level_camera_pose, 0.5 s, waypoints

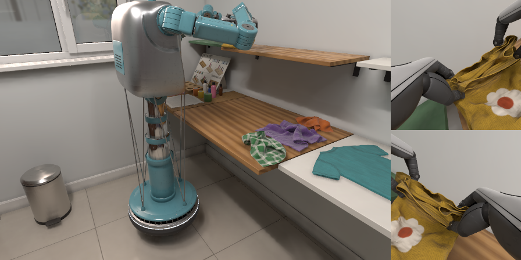R 324 91 1557, 12 87 49, 74 -40 53, 4, tips 15 35 124, 20 54 125, 6 55 124. L 256 91 1673, 46 89 -7, -83 40 -39, 2, tips 16 -38 124, 22 -55 125, 5 -55 124. Base. Camera 1328, -1 41 91, 100 2 0
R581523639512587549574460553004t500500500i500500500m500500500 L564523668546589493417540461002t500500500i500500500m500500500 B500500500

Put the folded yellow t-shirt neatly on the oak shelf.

R591528645510588547575462554000t505538480i500478489m499488494 L574528674544590492416537461000t504462479i497522489m500510495
